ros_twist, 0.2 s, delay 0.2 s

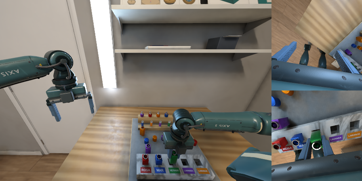R 283 -305 102, 0 0 -100, -42 -91 0, 27. L 492 62 305, 0 0 -100, 0 -100 0, 110. Base. Camera 114 -38 541, 84 -37 -40, -41 -91 0

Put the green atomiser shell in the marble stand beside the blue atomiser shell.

right_twist: {linear: {x: 0.000, y: 0.001, z: -0.029}, angular: {x: 0.00, y: 0.00, z: 0.00}}
right_gripper: {position: 0.021}
left_twist: {linear: {x: 0.000, y: 0.000, z: 0.000}, angular: {x: 0.00, y: 0.00, z: 0.00}}
left_gripper: {position: 0.110}
cmd_vel: {linear: {x: 0.000, y: 0.000}, angular: {z: 0.00}}
